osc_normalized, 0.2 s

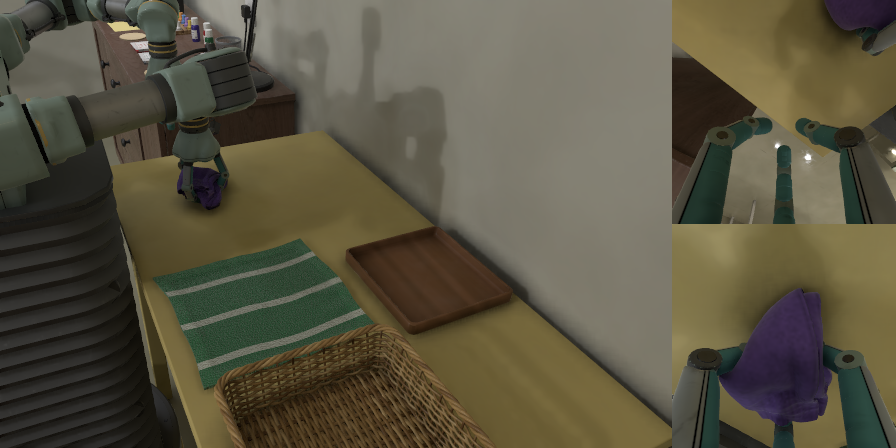R 409 116 15, 0 0 -100, 34 -94 0, 34, tips 0 -31 144, 19 11 143, -18 10 143. L 398 315 108, 0 0 -100, -28 -96 0, 32, tips 0 24 147, 21 -12 147, -21 -12 147. Base. Camera 191 -984 634, 37 76 -53, 91 -42 3

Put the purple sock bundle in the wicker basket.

[-0.002, -0.043, 0.104, 0.000, 0.000, 0.000, 0.62, 0.000, 0.000, 0.000, 0.010, 0.009, 0.011, -0.009, 0.009, 0.011, 0.000, 0.000, 0.000, 0.000, 0.000, 0.000, 0.55, 0.000, 0.000, 0.000, 0.000, 0.000, 0.000, 0.000, 0.000, 0.000, 0.000, 0.000, 0.000]
